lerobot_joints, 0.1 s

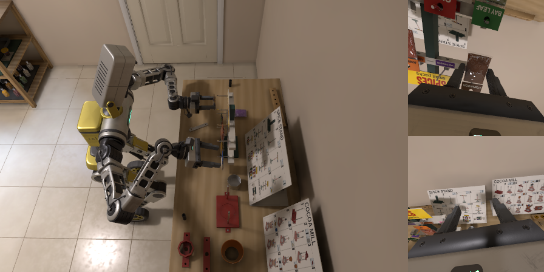R joints 119 68 -81 113 65 -70 -138, 524 -300 423, 93 0 -36, 5 -99 11, 72. L joints 58 43 -70 130 -18 -79 78, 520 128 228, 100 -3 0, 3 100 0, 49. Torso joints 281. Base. Camera 509 -838 1402, -3 54 -84, 100 0 -4
{"right_j1.pos": 118.8, "right_j2.pos": 67.8, "right_j3.pos": -81.1, "right_j4.pos": 113.2, "right_j5.pos": 64.5, "right_j6.pos": -70.1, "right_j7.pos": -138.4, "right_grip.pos": 66, "left_j1.pos": 57.5, "left_j2.pos": 42.9, "left_j3.pos": -70.4, "left_j4.pos": 130.0, "left_j5.pos": -18.2, "left_j6.pos": -79.4, "left_j7.pos": 77.8, "left_grip.pos": 45, "t1.pos": 280.7, "forward.pos": 0.0, "left.pos": 0.0, "turn_left.pos": 0.0}

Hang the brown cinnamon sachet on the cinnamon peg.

{"right_j1.pos": 118.8, "right_j2.pos": 67.8, "right_j3.pos": -81.1, "right_j4.pos": 113.2, "right_j5.pos": 64.5, "right_j6.pos": -70.1, "right_j7.pos": -138.4, "right_grip.pos": 66, "left_j1.pos": 57.3, "left_j2.pos": 42.5, "left_j3.pos": -70.2, "left_j4.pos": 128.1, "left_j5.pos": -19.5, "left_j6.pos": -77.6, "left_j7.pos": 78.6, "left_grip.pos": 43, "t1.pos": 280.7, "forward.pos": -0.2, "left.pos": 0.0, "turn_left.pos": 0.0}
